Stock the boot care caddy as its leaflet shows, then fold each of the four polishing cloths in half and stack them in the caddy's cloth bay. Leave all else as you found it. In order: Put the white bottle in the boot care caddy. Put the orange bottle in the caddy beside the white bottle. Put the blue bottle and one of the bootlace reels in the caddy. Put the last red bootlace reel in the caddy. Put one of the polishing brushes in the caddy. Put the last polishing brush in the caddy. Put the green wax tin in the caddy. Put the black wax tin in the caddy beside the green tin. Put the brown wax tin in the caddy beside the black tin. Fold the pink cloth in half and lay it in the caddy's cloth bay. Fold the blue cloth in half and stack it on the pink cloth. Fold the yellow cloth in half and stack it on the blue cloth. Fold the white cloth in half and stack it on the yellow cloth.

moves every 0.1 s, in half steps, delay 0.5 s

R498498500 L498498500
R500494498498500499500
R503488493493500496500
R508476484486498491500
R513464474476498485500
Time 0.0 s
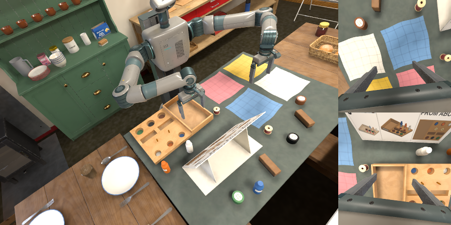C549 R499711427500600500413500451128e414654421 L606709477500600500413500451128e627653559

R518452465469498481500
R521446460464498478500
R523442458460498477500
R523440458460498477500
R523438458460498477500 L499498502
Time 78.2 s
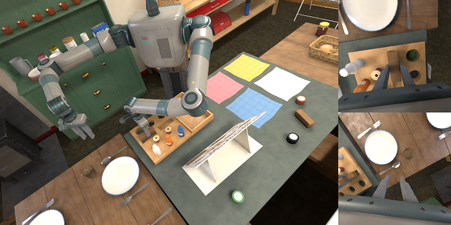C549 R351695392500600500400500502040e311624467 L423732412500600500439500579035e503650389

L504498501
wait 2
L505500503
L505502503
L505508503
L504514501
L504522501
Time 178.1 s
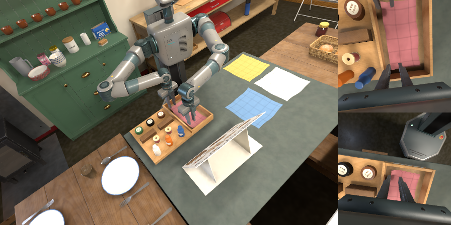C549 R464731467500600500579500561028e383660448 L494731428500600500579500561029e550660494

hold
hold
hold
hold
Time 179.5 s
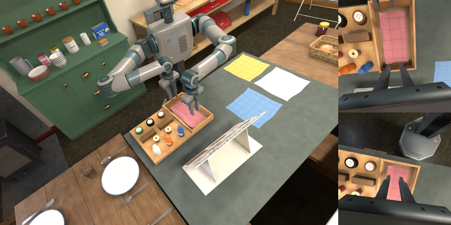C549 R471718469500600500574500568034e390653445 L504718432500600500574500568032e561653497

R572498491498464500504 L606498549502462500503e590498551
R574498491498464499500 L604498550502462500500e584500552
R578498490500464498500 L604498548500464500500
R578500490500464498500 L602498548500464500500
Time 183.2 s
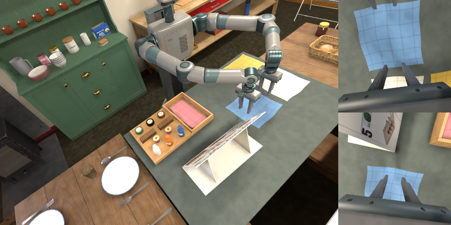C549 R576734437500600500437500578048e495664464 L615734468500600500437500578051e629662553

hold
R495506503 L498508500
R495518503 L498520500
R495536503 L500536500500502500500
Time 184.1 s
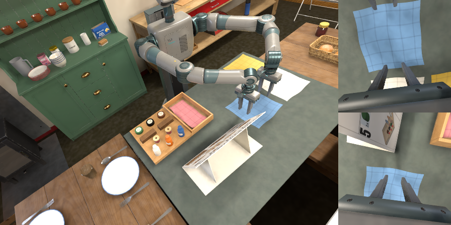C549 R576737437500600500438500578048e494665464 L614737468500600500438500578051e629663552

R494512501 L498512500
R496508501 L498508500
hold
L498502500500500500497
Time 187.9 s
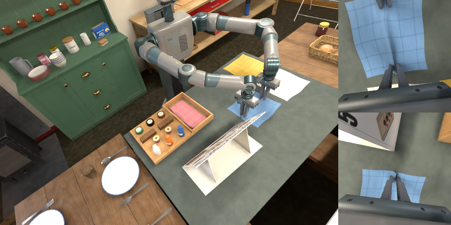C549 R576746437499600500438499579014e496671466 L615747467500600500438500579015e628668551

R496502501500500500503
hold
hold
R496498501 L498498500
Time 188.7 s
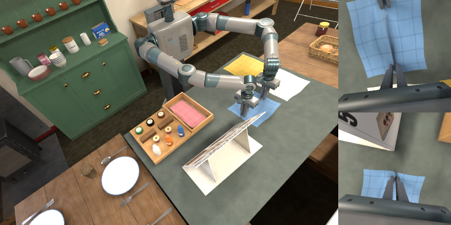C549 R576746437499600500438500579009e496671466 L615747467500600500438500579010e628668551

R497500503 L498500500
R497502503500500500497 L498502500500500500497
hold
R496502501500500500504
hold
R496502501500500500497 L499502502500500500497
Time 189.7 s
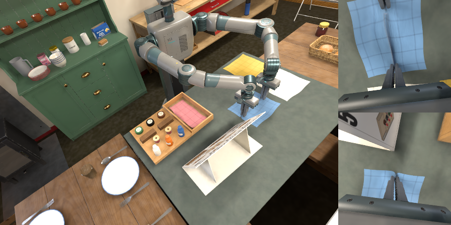C549 R576746437499600500438500579005e496670466 L615747467500600500438500579005e628668551

R496502501500500500504 L499502502500500500504
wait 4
R496496501 L497496503
R495488503 L497488503
R495474503 L497472503
R495458505 L497456503
R495446505 L497444505
R493440506 L495440505
R493436506 L493438506
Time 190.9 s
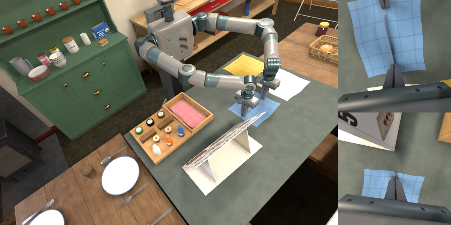C549 R576746437499600500438499579002e496670466 L615746467500600500438500579002e628668551

R491432506 L493434506
R492428508 L492430508
R490426511 L492426508
R488424511 L490424509
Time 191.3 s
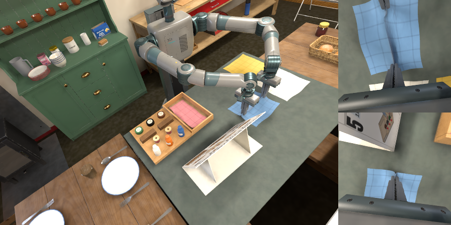C549 R576740437499600500438500579002e494666464 L615740468500600500438500579002e629664552

R486424511 L488424509
R478426513500504500500 L483426508500504500500
R465430518500510500500 L477428505500510500500
R447434527500518500500 L466432502500518500500
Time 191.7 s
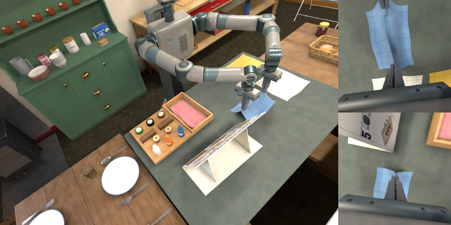C549 R575728438500600500438500579002e493659462 L614729468500600500438500579002e629659553

R430438535502526500500 L454436498502526500500e485468481
R417444540502530500500 L443444495502532500500e482470475
R408454544502534501500 L437454492502534500500e479472470
R400466546502536501500 L428468492500534500500e480484468
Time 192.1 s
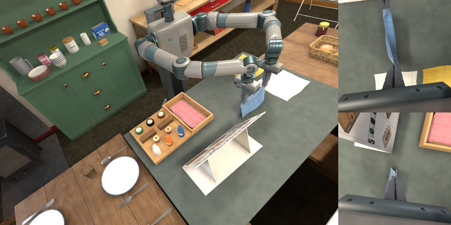C549 R573716440500600500439500579002e489652460 L612716470500600500439500579002e629654553

R396482549502538501500 L420480492500536500500
R393492552502538501500 L414492491500538500500
R391496552502538501500 L409496490500538500500
R391498552502538501500 L407498489500538500500
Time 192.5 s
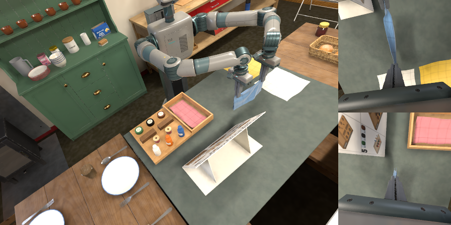C549 R562706446500600499451501587002e475647452 L605706469500600500452500588002e627648550

R393498552502538501500 L405498489500538500500
R395500553502538501500 L405498487500538500500e466498452
R399500552502538501500 L405500487500538500500e461496447
R406500553502538501500 L407498487500538502500e462496451
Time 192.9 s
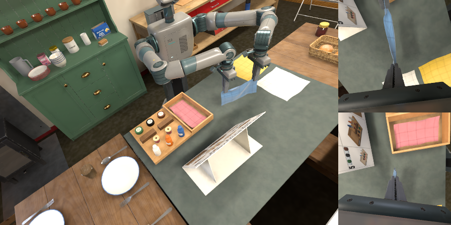C549 R544703454500600499472501596002e458646445 L591703468500600500472500596002e623647544

R415500551502538501500 L412498486500536502500
R429500547502538501500 L422498483499536502500
R441500545502538501500 L430500481498536500500
R451498544500538500500 L436500480498538500500
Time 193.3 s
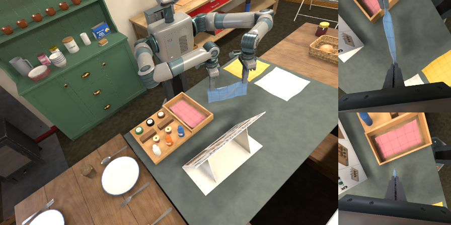C549 R527702462500600500493500600002e443645442 L576703465500600500494500600002e618646536

R455498543500538500500 L438498480500538500500
R459498543500538500500 L438498480500538500500
R460500540502538501500 L436498482500538500500
R462500540502538501500 L434498483498538500500
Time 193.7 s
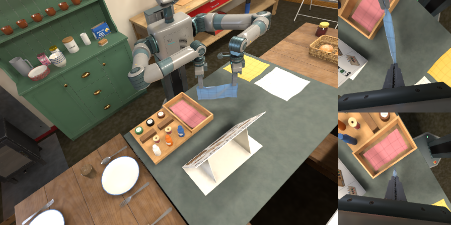C549 R513703471500600500516500599002e433644441 L561703462500600500516500599002e612646529

R464500539502538501500 L434498483498538500500e456498463
R466498539500538500500 L432498483498538500500
R465498537500536500500 L431498485500536500500
R467500534500536500500 L429498486500536500500
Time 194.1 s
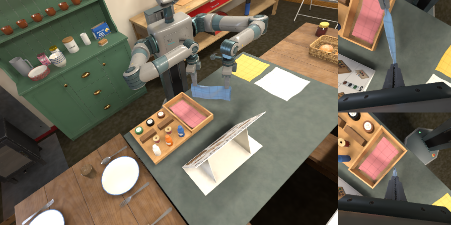C549 R505703478500600500538500593002e429642441 L550703459500600500538500593003e604647521

R468500528500534500500e481484505 L428500484498534500500
R467502518500530500500 L431502479498530500500
R466502506500526500500 L434504474498526500500
R463506490502520501500 L437506469500520500500
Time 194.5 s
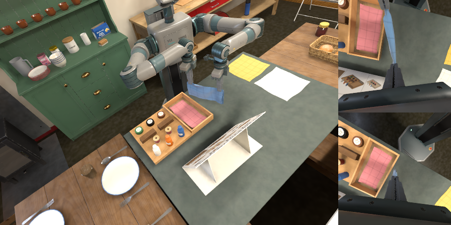C549 R499703484500600500558500582002e426639441 L539703455500600500558500582003e597646515

R462510480502514501500 L443510466500514500500
R464516478500510502500 L451516468498510500500e446506470
R471524480498506500500 L463524474498506500500
R481532488498504500500 L476530483498504500500
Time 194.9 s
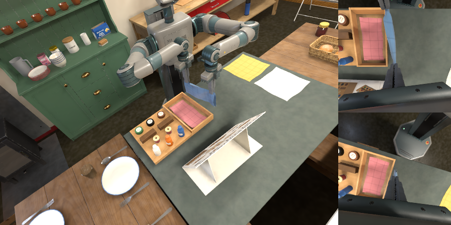C549 R492703488500600500574500568002e421637442 L525703451500600500574500568003e587647509

R488536494 L488536491
R495530497 L495530495
R498522500 L498522499
R498512500 L499512502
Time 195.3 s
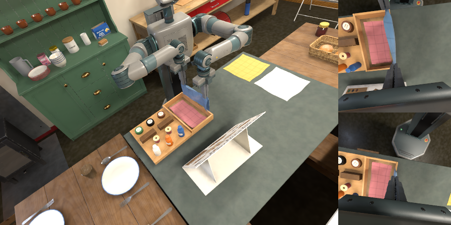C549 R487705484500600501578499562002e413640442 L517705446500600500578500562003e578648504

hold
hold
R501498504
hold
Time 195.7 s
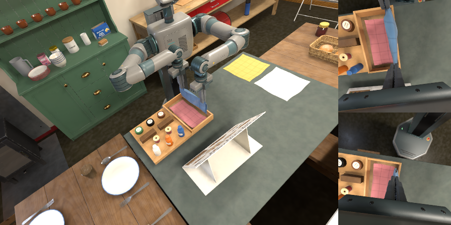C549 R485711483500600501579500562002e411644441 L515711444500600500579500561003e576651502

hold
hold
R503498503 L503498503
R505498503
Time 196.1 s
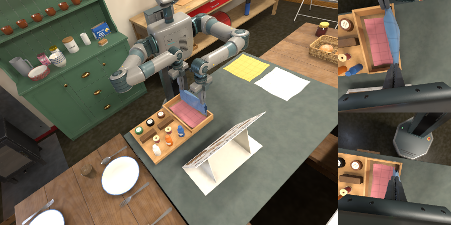C549 R484712483500600500579500562002e411645441 L514713444500600500579500561003e576652502

L505498503
L503498503
hold
hold
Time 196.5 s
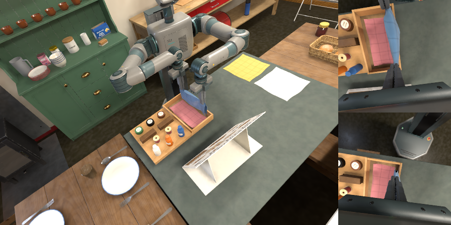C549 R484712483500600500579500562002e411645441 L514713444500600500579500561003e576652502

hold
hold
hold
hold
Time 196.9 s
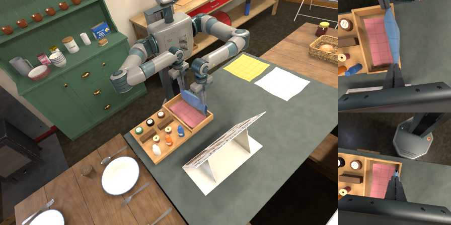C549 R485712483500600500579500562002e412645441 L515713444500600500579500562003e577652502

hold
hold
hold
hold
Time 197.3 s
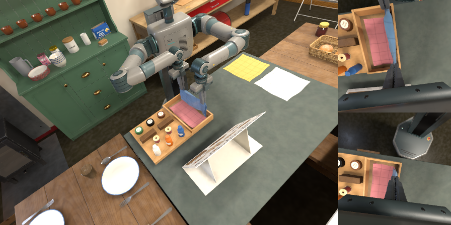C549 R485712483500600500579500562002e411645441 L515713444500600500579500562003e577652502

hold
hold
R499502502 L499502502
R496508501 L496508499500502500500
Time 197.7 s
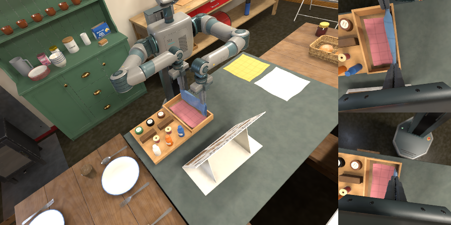C549 R485712483500600500579500562002e411645441 L515713444500600500579500562003e577652502

R491516496 L491516496
R488524493500502500500 L486522491
R483526488 L481526488
R478526485 L478526485
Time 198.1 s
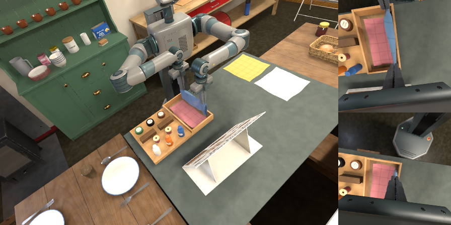C549 R485712483500600500579500562002e411645441 L515713444500600500579500562003e577652502

R476526483 L476526483
R473526482 L473526482
R473528482 L473528482
R473530482 L473530482
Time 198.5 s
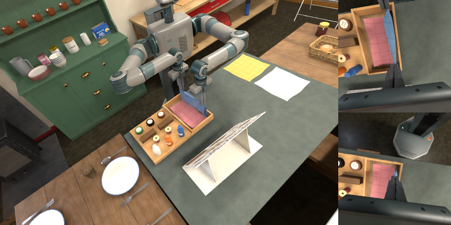C549 R483716482500600501579500561002e409648441 L513716443500600500579500561003e574654501

R473532482e459524508 L473530482
R473532482e455520509 L473532482
R473532480 L473532482
R471532482 L473532482
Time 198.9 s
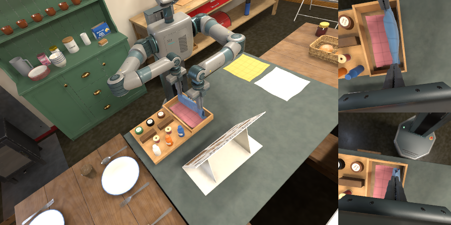C549 R478721478500600501579500561002e402652442 L508721439500600500579500561003e569657499

R473532482 L473532482
R473532482 L473532482
R473532482 L475532481
R473532482 L475532481e459514493
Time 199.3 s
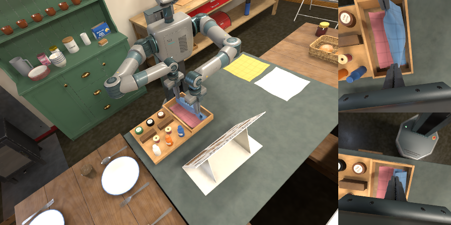C549 R474726475500600501579499561002e395656444 L504726436500600500579500561003e562661497

R476530483 L476530483
R478530485 L478530485
R481526488 L481526488
R484524492 L486524491
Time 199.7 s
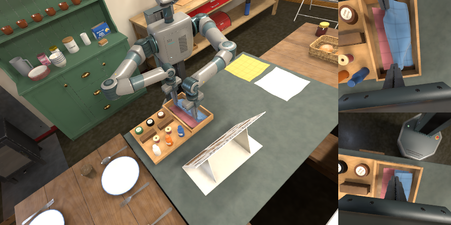C549 R469732471500600501579500561002e388660446 L499732432500600500579500561003e556664495

R488518494 L488518494
R493512496 L493512496
R498506499 L496506499
R500502500
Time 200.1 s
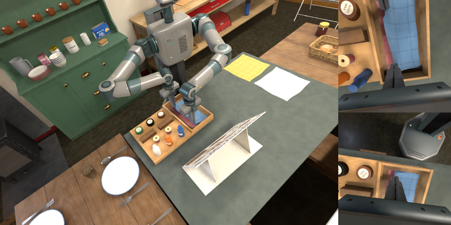C549 R465738468500600501579500561002e383663448 L495738429500600500579500561003e549667494

hold
hold
hold
R500498502500500500510 L500498502500500500510
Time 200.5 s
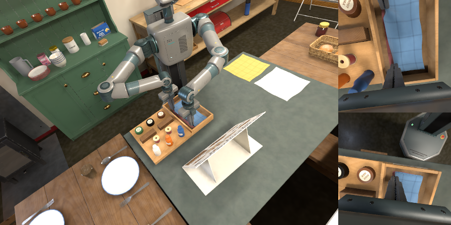C549 R463741466500600501579500561002e381665449 L493741427500600500579500561003e546668493

R500498502500500500505 L500498502500500500505
R500498502500500500505 L500498502500500500508
hold
hold
hold
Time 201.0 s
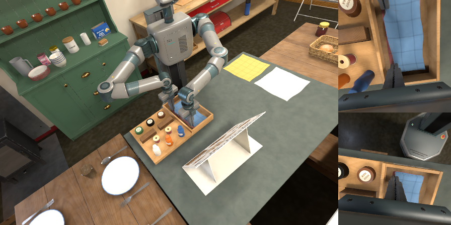C549 R463741466500600501579500561008e381665449 L493742427500600500579500561005e546668493

R501498504500500500509 L501498504500500500509
R501496504 L501496504
R501492504 L501490504
R500478502 L501478504
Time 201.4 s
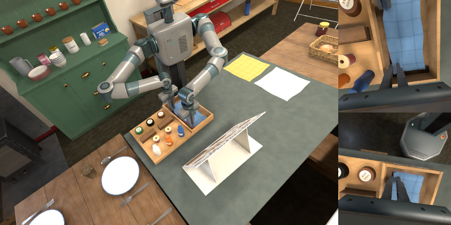C549 R463741466500600501579500561013e380665449 L493742427500600500579500561013e546668493

R503462503498500500504 L503460503498500500503
R508440506 L506440507
R511422510e509452496 L511422510500500500503
R516408515 L516406515
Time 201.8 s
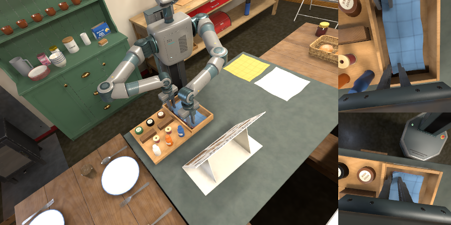C549 R463741466500600501579499561022e380665449 L493741427500600500579500561022e546668493

R518404516500500500504 L519404518e517444504
R518416516 L518414516
R515436513 L513436513
R508464508 L508464508
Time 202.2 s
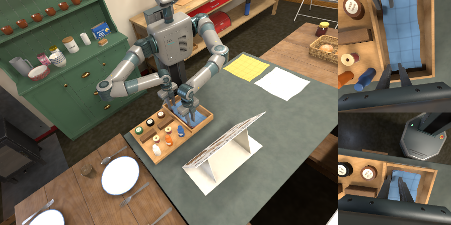C549 R463733466500600500579500561026e381660448 L493733427500600500579500561028e548664494

L503484505500500500500
hold
hold
hold
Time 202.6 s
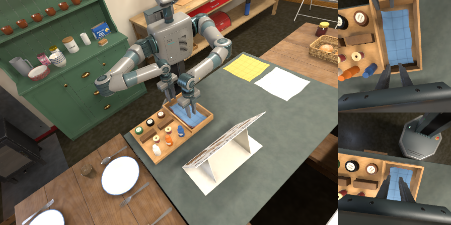C549 R466718469500600500579500561030e385651448 L496718430500600500579500561028e552655494

B500500501
B500500508
B500500519
R503498503 B500500532
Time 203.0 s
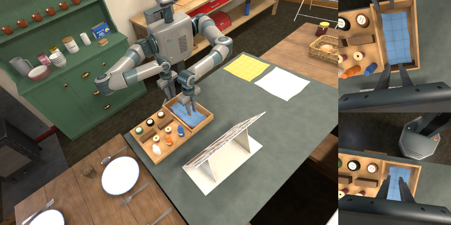C549 R467717469500600500579500561030e385650448 L496717430500600500579500561028e552654495

B500500543
B500500554
B500500563
B500500571
B500500577
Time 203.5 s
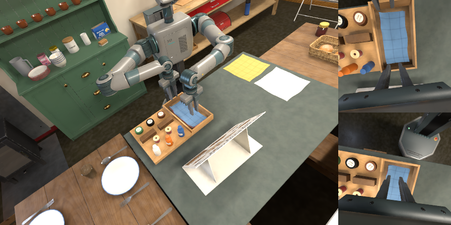C549 R474717469500600500575500566030e392650443 L506717432500600500575500566028e557654499

B500500581
B500500583
B500500583
B500500580
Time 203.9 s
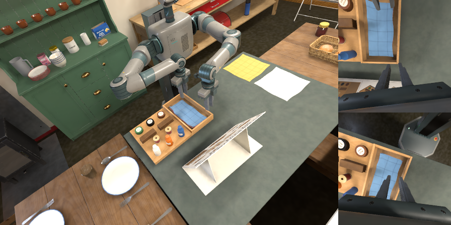C549 R493717471500600500564500577030e418650432 L531717439500600500564500577028e571654515

B500500576
B500500569
B500500562
B500500552
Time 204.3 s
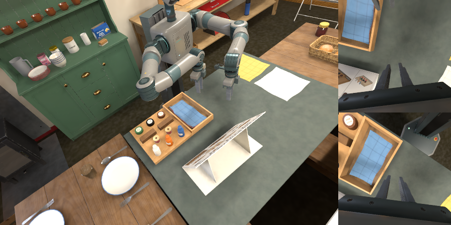C549 R520717479500600500544500590030e456650424 L564717457500600500544500590028e586654540

B500500542
B500500529
B500500517
hold
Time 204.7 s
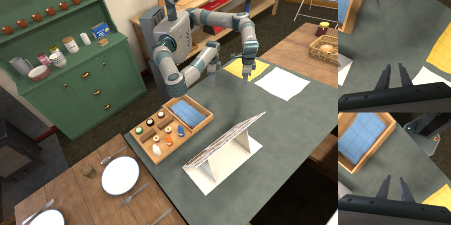C549 R541717491500600500526500597030e489650424 L588717478500600500526500597028e593654564

hold
hold
hold
hold
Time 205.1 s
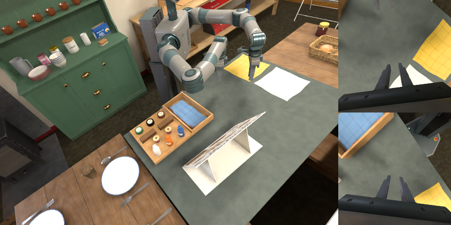C549 R549717498500600500517500599030e504650427 L598717489500600500517500599028e595654575

R504500509500496500500 L506500517500496500503
R510502518500490500503 L512502534500490500505
R524506531500482500500 L527506563500482500500
R535510545500474500503 L539510589500474500503
R546514555500468500500 L549514612500468500500e559512603
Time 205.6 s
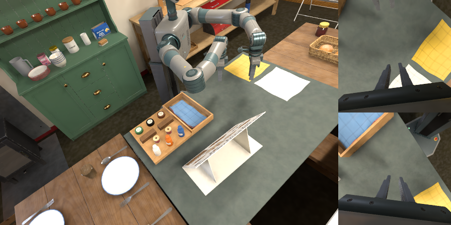C549 R549717498500600500516500599030e504650427 L598717490500600500517500599028e595654575

R551516560500464500500 L551516622500464500500e557510614
R555516561500462498500 L550516626500462502500e552508617
R556516563500462498505 L548514626500462502505
R558516562500462498500 L546514627500462502500
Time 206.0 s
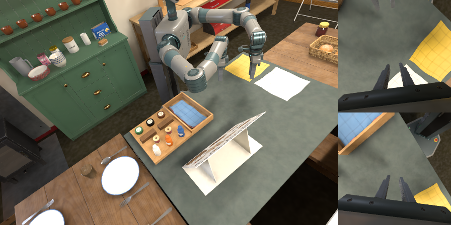C549 R552717501500600500510500600036e511651429 L601717496501600500510500599036e601655583

R560516564500462500503 L546516627500462500503
R562514564500462500500e575510558 L544516625500462500500
R564516565500464500503e571510557 L542516626502462501500
R566516565500464498500e567512558 L541516624502464501500
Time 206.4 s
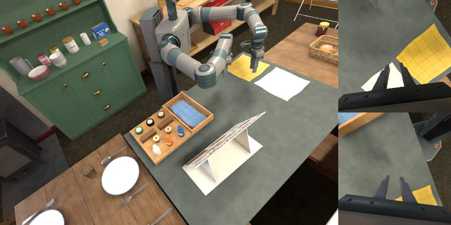C549 R561720511500600500489500599041e524652436 L610721516501600500489501599041e610656604

R566516565500464498500e566512565 L539516622502464501505
R566518565500464498500 L538518618500464500500
R562520564501466498503 L535522613500466500500
R554530557501474498500 L531530596500474500500e495516585
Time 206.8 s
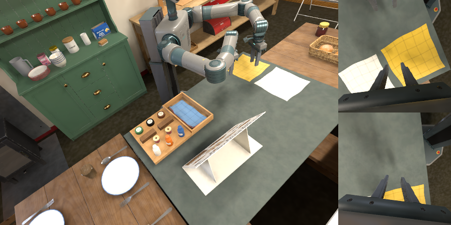C549 R572723521499600500466500594047e538654446 L618723537501600499467501594044e615659626

R542536550501482498500 L524536577502482501500
R527534537500490498500 L516534550
R514526525 L509526529
R505514513 L503514514
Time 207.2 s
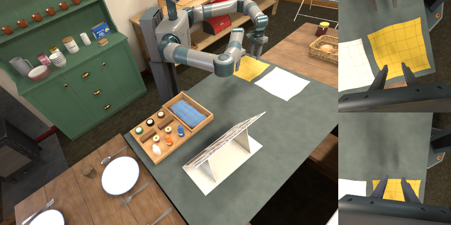C549 R583727532499600500447500585050e549656457 L625727558500600499447501585049e616661645

hold
R498500500
hold
hold
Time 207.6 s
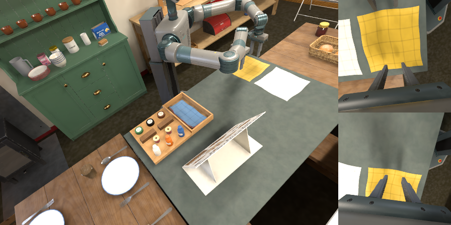C549 R591732540499600500438500579050e554660465 L629733570500600500438500579049e615664655

hold
R498498499 L498498499
R497498497 L497498497
hold
